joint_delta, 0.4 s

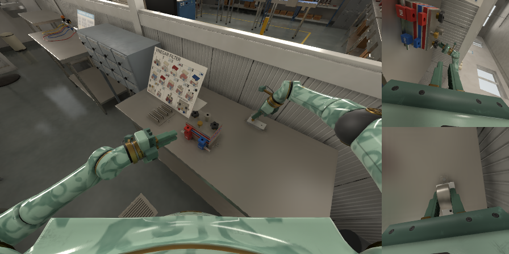R joints 75 37 -89 41 -96 70 -72, 613 -367 64, 20 24 -95, 77 -64 0, 23. L joints 6 46 -37 134 -147 25 -93, 374 63 212, 56 -81 -18, 18 -9 98, 13. Torso joints 413. Base. Head 0 52. Camera 118 0 592, 61 0 -79, 0 -100 0

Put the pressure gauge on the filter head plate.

R553565475698443511655477 L500501500500501499500500 B500500500
